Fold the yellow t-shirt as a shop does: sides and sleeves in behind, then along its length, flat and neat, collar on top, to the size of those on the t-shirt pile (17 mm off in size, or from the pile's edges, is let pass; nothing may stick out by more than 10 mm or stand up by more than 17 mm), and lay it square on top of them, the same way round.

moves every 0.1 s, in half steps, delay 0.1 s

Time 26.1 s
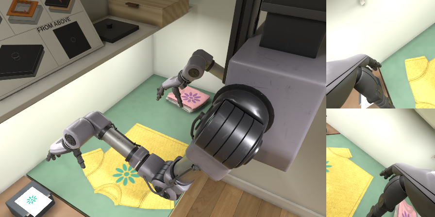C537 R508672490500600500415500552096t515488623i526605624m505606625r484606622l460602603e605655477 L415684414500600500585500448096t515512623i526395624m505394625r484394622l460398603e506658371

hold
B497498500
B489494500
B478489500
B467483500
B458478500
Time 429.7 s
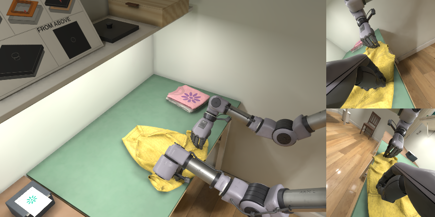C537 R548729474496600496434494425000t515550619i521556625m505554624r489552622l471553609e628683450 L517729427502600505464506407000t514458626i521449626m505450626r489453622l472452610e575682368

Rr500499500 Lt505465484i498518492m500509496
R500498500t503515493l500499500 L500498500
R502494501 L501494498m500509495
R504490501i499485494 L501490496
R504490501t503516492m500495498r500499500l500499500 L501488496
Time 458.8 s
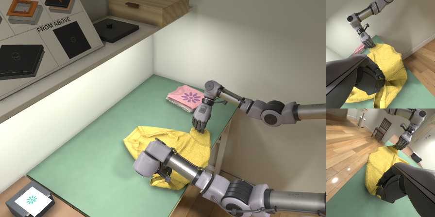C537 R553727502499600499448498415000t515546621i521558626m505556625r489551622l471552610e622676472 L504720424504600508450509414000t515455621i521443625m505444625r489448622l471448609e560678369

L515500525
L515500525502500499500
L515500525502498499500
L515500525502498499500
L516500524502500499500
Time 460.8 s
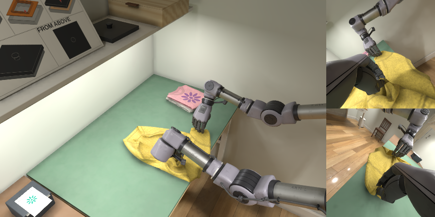C537 R553727502499600499448498415000t515546621i521558626m505556625r489551622l471552610e622676472 L521721452510597520455523414000t515455621i521443625m505444625r489448622l471448609e570680381

L514504523502498499500
L512504522502498499500
L513506520502498499500
L510506515502498499500
L509504513
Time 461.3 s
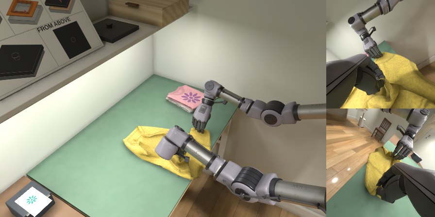C537 R553727502499600499448498415000t515546621i521558626m505556625r489551622l471552610e622676472 L524722458511597522457525413000t515455621i521443625m505444625r489448622l471448609e572680383

L506504508502500501500
L503502505
hold
hold
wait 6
L501502502
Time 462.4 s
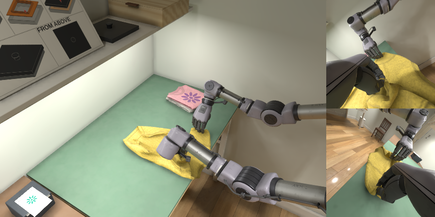C537 R553727502499600498448498415000t515546621i521558626m505556625r489551622l471552610e622676472 L525723459511597523457526414000t515455621i521443625m505444625r489448622l471448609e573680384

L503502505
L505504510501500498500
L507506511
L507508511
L507508511502500501500
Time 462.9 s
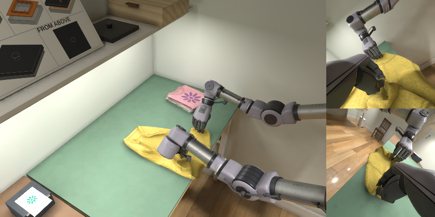C537 R553727502499600499448498415000t515546621i521558626m505556625r489551622l471552610e622676472 L526724461512596524457526414000t515455621i521443625m505444625r489448622l471448609e573679385

L507508511
L505508510
L504506507502500499500
L501504504
L503502503t502487495i499512496m500505498r500498500l500498500
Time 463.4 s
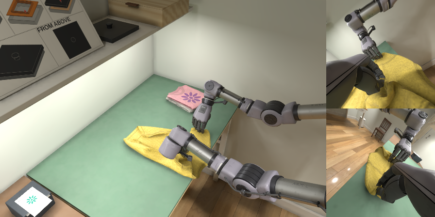C537 R553727502499600499448498415000t515546621i521558626m505556625r489551622l471552610e622676472 L528726464512596525457528414000t515455621i521443625m505444625r489448622l471448609e574679386

L505500506t501499500i500505498m500501499r500495500l499495500
L504500507t500512503i500496500m500495501r499490500l498491500
L502500507502500499500t500510503i500499500m500499500r500495500l499495500
L503498505505500497500t500514502i500495500m500495500r499494500l499494500
L503500505505500497500t500505501i500499500m500499500r500499500l500498500
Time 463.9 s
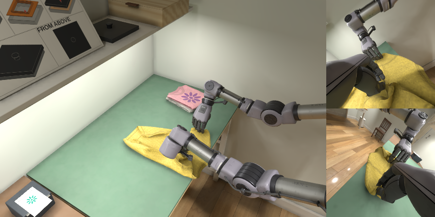C537 R553727502499600499448498415000t515546621i521558626m505556625r489551622l471552610e622676472 L529726465513595527457530415010t515465624i522441625m505441625r488440622l469440609e574678386

L504502507t500505500i500496500m500496500r500496500l499495500
L507500512505500497500t500501500i500499500m500499500r500499500l500498500
L508498515t500503500i500495500m500496500r500495500l499496500
L508500515502500499500t500506500i501493500m500493500r499493500l499494500
L511500518502500499500t500507500i501492500m500492500r499492500l498493500
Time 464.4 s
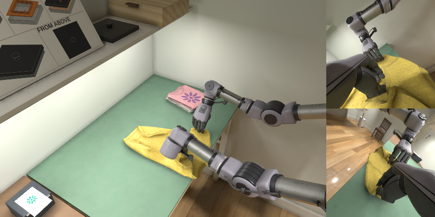C537 R553727502499600498448498415000t515546621i521558626m505556625r489551622l471552610e622676472 L530726468515594530458533416019t515470624i522436625m505437625r488436622l468435610e574678387

L513500520
L514500523
L514500523
L514500523
L514500523
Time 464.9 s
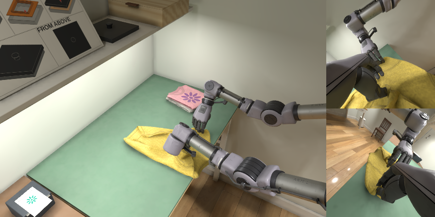C537 R553727502499600499448498415000t515546621i521558626m505556625r489551622l471552610e622676472 L534726474515594531458534416032t515477624i523430625m505430625r487429622l467429609e574675390

L514498523
L513498520
L510494515
L505486510
L501478504
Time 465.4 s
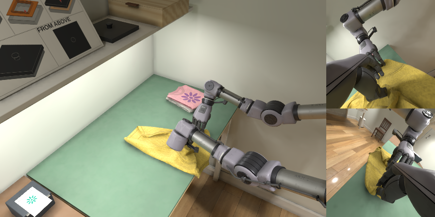C537 R553727502499600499448498415000t515546621i521558626m505556625r489551622l471552610e622676472 L537725479515594531458534416032t515477624i523430625m505430625r487429622l467429609e575672393

L500474500
L501482498
hold
hold
hold
hold
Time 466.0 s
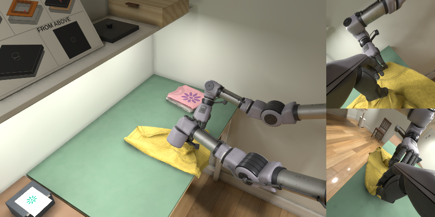C537 R553727502499600498448498415000t515546621i521558626m505556625r489551622l471552610e622676472 L537721479515594531458534416032t515477624i523430625m505430625r487429622l467429609e577673393

L497496495
L495492490500498500500
L492488483
L488482476498498501500
L484474464496496501500
L480468454496494501500
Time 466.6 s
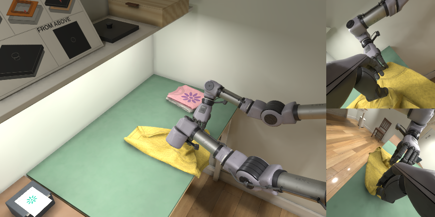C537 R553727502499600498448498415000t515546621i521558626m505556625r489551622l471552610e622676472 L536718476514594531459534415032t515477624i523430625m505430625r487429622l467429609e578677391

L477472445495492503500
L473474442495492503500
L470476439496492501500
L468478438496492501500
L469478435495490503500
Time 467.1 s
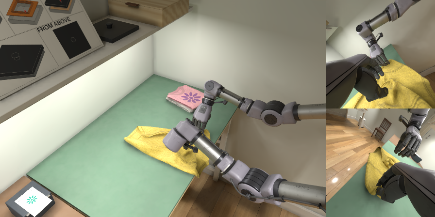C537 R553727502499600498448498415000t515546621i521558626m505556625r489551622l471552610e622676472 L529711461510596528465530411032t515477624i523430625m505430625r487429622l467429609e579685385

L470478433493488502500
L469482430494488500500
L466484432494488500500
L467486430494486500500
L467488430494486500500
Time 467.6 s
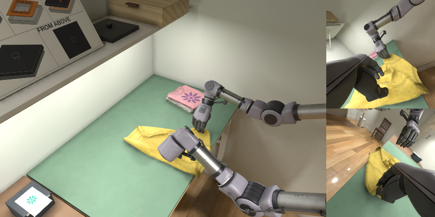C537 R553727502499600498448498415000t515546621i521558626m505556625r489551622l471552610e622676472 L519705440506597523476524406032t515477624i523430625m505430625r487429622l467429609e574691372

L468490432494486500500
L469492436493488502500
L474496446496490501500
L479498458496490501500
L485500473
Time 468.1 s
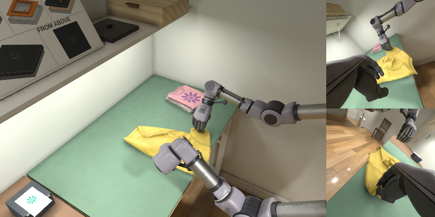C537 R553727502499600498448498415000t515546621i521558626m505556625r489551622l471552610e622676472 L511703425503598519486519403032t515477624i523430625m505430625r487429622l467429609e570693362

L491500483498496499500
hold
hold
hold
L503500505500502500500
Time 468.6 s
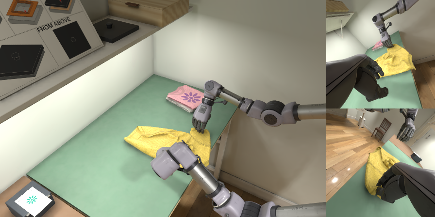C537 R553727502499600498448498415000t515546621i521558626m505556625r489551622l471552610e622676472 L509703420502598518489518402032t515477624i523430625m505430625r487429622l467429609e569693359

L505500510t500501500m500499500r500499500l500499500
L508502521500504500500
L512502531500508500500i500499500l500499500
L515504542500510500500t500501500m500499500l500499500
L519506549499512502500t500502500i500498500m500499500r500499500l500499500
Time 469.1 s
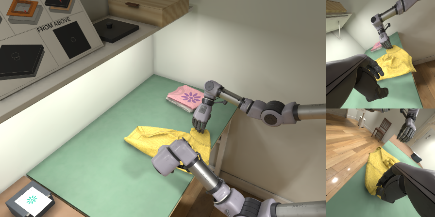C537 R553727502499600499448498415000t515546621i521558626m505556625r489551622l471552610e622676472 L511703424503598517486518403033t515477624i523429625m505429625r487428622l467428609e570692363

L523508555499512502500m500499500l500498500
L525510557500514500500m500499500r500499500
L523512557498514499500t500501500i500499500m500498500r500498500
L521514556498512501500t500501500i500499500l500499500
L523516555499512502500t500502500i500498500l500499500
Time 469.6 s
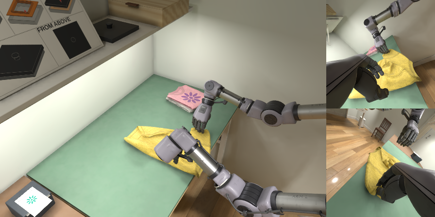C537 R553727502499600499448498415000t515546621i521558626m505556625r489551622l471552610e622676472 L517706439504599516474517405037t515479624i523427625m505427625r487427622l466426609e573688375

L524518553500512500500m500499500l500499500
L521518550498510499500m500499500r500499500l500498500
L517520547498510501500t500501500i500499500m500499500
L518518545498510501500m500499500
L519520543498508501500t500502500i500499500m500499500r500499500l500499500
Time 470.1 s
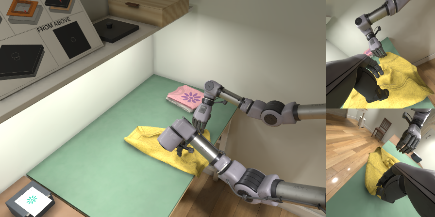C537 R553727502499600499448498415000t515546621i521558626m505556625r489551622l471552610e622676472 L522710453506599514464515408041t515481624i523425625m505425625r487425622l466424610e575682384

L521524548497508503500
L519528547497510503500i500499500m500499500r500499500l500499500
L518532545495508503500
L513532533495506503500
L511532520497504503500
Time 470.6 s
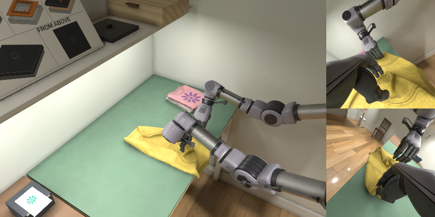C537 R553727502499600499448498415000t515546621i521558626m505556625r489551622l471552610e622676472 L527718465505599510456511411043t515482624i523424625m505424625r487424622l466423610e575673392

L503530509497502503500
L501528502
L500522500
L500518500
L500514500
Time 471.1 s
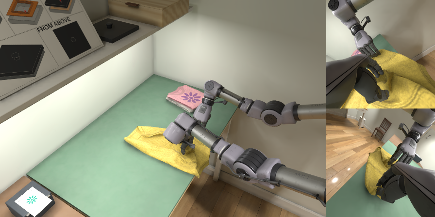C537 R553727502499600499448498415000t515546621i521558626m505556625r489551622l471552610e622676472 L529725468503600507454508411044t515482624i523424625m505424625r487424622l466423610e575669394

L499510502
L500506500498500501500
L500502500
L500502500500500500500
hold
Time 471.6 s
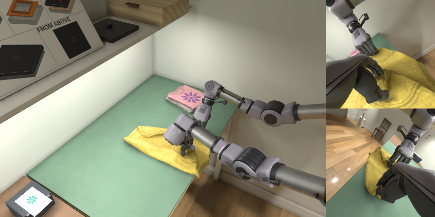C537 R553727502499600499448498415000t515546621i521558626m505556625r489551622l471552610e622676472 L529728468503600506454507411044t515482624i523424625m505424625r487424622l466423610e574668394

Lt500498500i500502500m500502500r500502500l500501500
Lt501496500m500501500r500505500l501504500
Lt501490499i500504500m500502500r500505500l501506500
Lt501486498i500506499m500503499r500505500
Lt501487497i499507499m500505499l501504500
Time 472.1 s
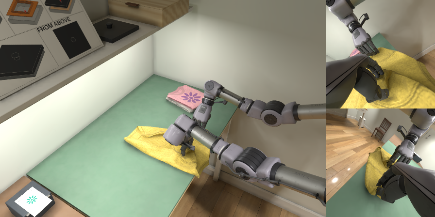C537 R553727502499600499448498415000t515546621i521558626m505556625r489551622l471552610e622676472 L529728468503600507454507411038t515479624i523426625m505425625r487428622l466427610e574668394

Lt501489497i499507498m500505499r500504500l501504500
Lt500492498i500506499m500505500r500504500l501504500
Lt500494499i500505500m500504500
Lt500493499i500505500m500504500r500503500l501503500
Lt501492498i500506499m500505499r500504500l501503500
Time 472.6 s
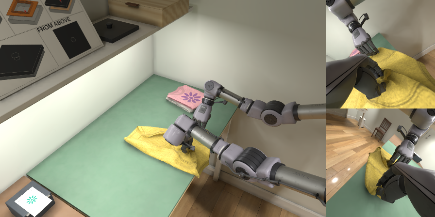C537 R553727502499600498448498415000t515546621i521558626m505556625r489551622l471552610e622676472 L529728468503600507454507411014t516463621i522436624m505432624r487434622l468433610e574668394

Lt501492497i500506498m500505499r500504500l501504500
Lt500494498i500505499m500505499r500504499l501504500
Lt500494498i500505499m500504499r500503499
Lt501491497i499506498m500504499l500502500
Lt501489495i499508497m500504499r500503500l501502500
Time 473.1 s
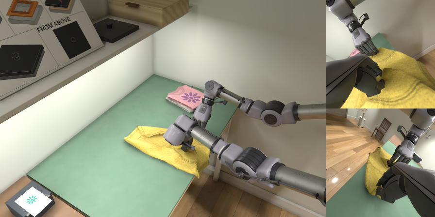C537 R553727502499600498448498415000t515546621i521558626m505556625r489551622l471552610e622676472 L529728468503600507454507411000t516455619i522441623m505439623r488439621l469438610e574668394

Lt502487494i499510497m500504499l501502500
Lt502486494i499511497m500504499r500503500l501502500
Lm500504499l500502500
Lt502486494i499512496r500502500l500502500
Lt502485493i499513495m500505499r500502500l501503500
Li499514495r500502500
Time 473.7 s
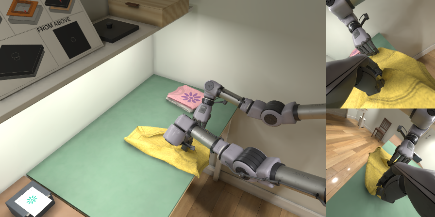C537 R553727502499600498448498415000t515546621i521558626m505556625r489551622l471552610e622676472 L529728468503600507454507411000t516454620i522441624m505442623r488443621l470442610e574668394

Lt502484493m500505499r500502500
Lr500502500
Li499515495m500505498l500501500
Lt502483492m500506498r500502500l500502500
Li499516494
Lt502482491i499516494m500506498r500502500
Li499517494l500501500
hold
Lm500507497r500501500l500501500
Lt503481490
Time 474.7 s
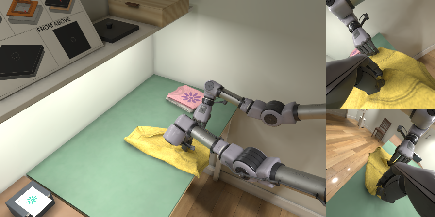C537 R553727502499600498448498415000t515546621i521558626m505556625r489551622l471552610e622676472 L529728468503600507454507411000t516454621i521442626m505444624r489447622l471446610e574668394

L501498498
L499496496t503480490r500501500l500501500
L498492493
L494488492i499517493
L491484489
L490482485
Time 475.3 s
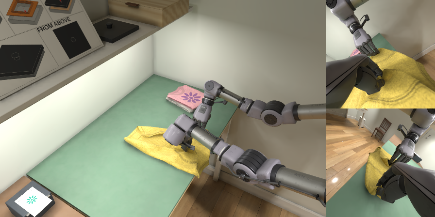C537 R553727502499600498448498415000t515546621i521558626m505556625r489551622l471552610e622676472 L528726466503600507454507411000t516454621i521442626m505444624r489448622l471447610e574670393

L489480482
L489482480
L487482480
L488482478
L486482477
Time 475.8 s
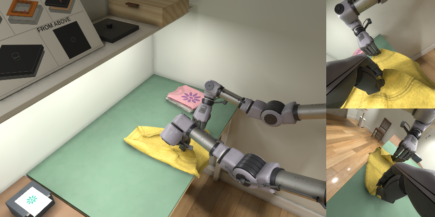C537 R553727502499600498448498415000t515546621i521558626m505556625r489551622l471552610e622676472 L525721461503600507454507411000t516454621i521442626m505444624r489449622l471447610e574673391

L486484477498500499500
L487486475
L486486477498500501500
L487488475
L485490475
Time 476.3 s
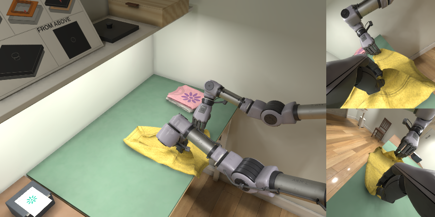C537 R553727502499600498448498415000t515546621i521558626m505556625r489551622l471552610e622676472 L521717455502600505454506411000t516454621i521442626m505444624r489449622l471447610e572675388

L485494475
L485494475
L485494473498500499500
L485494475
L485496475498502499500
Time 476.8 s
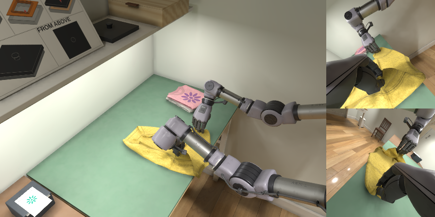C537 R553727502499600498448498415000t515546621i521558626m505556625r489551622l471552610e622676472 L517715448502600505454505411000t516454621i521442626m505444624r489449622l471447610e570676385

L485496473
L485496473499502502500
L485498475
L485500475
L485500475498500499500
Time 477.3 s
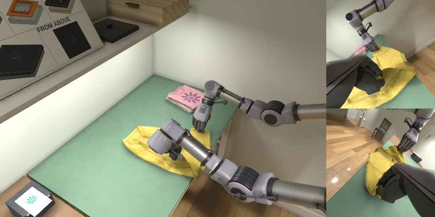C537 R553727502499600498448498415000t515546621i521558626m505556625r489551622l471552610e622676472 L513714440501600504453504412000t516454621i521442626m505444624r489449622l471447610e567677380

L485502473498502501500
L485504473498502501500
L485506475
L485508475498502501500
L485510475
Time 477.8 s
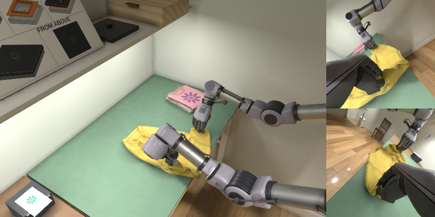C537 R553727502499600498448498415000t515546621i521558626m505556625r489551622l471552610e622676472 L509715434501600502452503412000t516454621i521442626m505444624r489449622l471447610e564677377

L487512475498500501500
L487514475498500501500
L485514475
L486514477
L487516480
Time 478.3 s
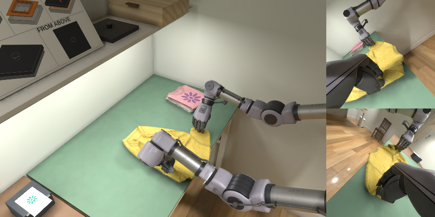C537 R553727502499600498448498415000t515546621i521558626m505556625r489551622l471552610e622676472 L505718427500600501451500413000t516454621i521442626m505444624r489449622l471447610e562677374

L487518480
L489518480
L491518481
L492518483
L491514487
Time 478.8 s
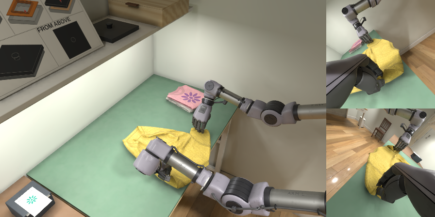C537 R553727502499600498448498415000t515546621i521558626m505556625r489551622l471552610e622676472 L502723421500600501451500413000t516454621i521442626m505444624r489448622l471447610e560678370

L494510492
L497506495
L499504498
L499502498
hold
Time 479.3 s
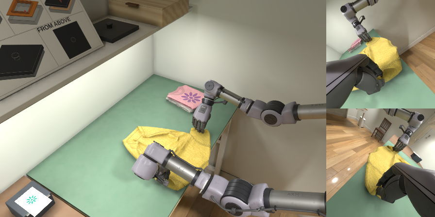C537 R553727502499600499448498415000t515546621i521558626m505556625r489551622l471552610e622676472 L501725419500600501451500413000t516454621i521442626m505444624r489448622l471447610e559677369

hold
hold
R500504500t503519491l500501500 L499506498t502481491i499516493
R502508501t502510496i499489496m500496498r500502500l499503500 L497510495t501491496i499511496m500504498r500498500l499497500
R503508503499500502500t500494502i500499499m500503500r499507500l499507500 L497510495t500506501i500501498m500497500r499493500l499496500
R505504506497500503500t500490503l499507500 L497506495t499510503i500501500m500498501l499493500
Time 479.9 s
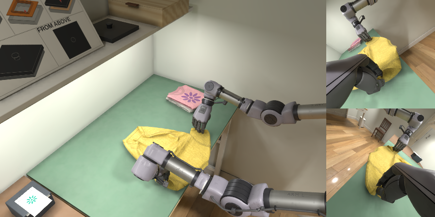C537 R553728502499600498448498415000t515546621i521558626m505556625r489552622l471553610e622676472 L500726419500600500451500413000t516454621i521441626m505444625r489448622l471447610e559677369

R504500507495500503500t500485503i500503500m500506501r499507500l499507500 Lt499515503i500496500m500494501r499491500l499493500
R504500507t500490502i500502500m500502500r500503500l499503500 L499500498t499511503i500497501m500497501r500496500
R504500507498500501500t500493500i500505500m500504500r500505500l499504500 Lt500508501i501495500m500495500r500495500l499494500
R505500506t500499500i500501500m500501500r500502500l500502500 L500496500t500501500i500499500m500499500r500500499l500498500
R505500506t500497500i500504500m500504500r500505500l499504500 L500494500t500502500i500496500m500496500r500497500l499496500
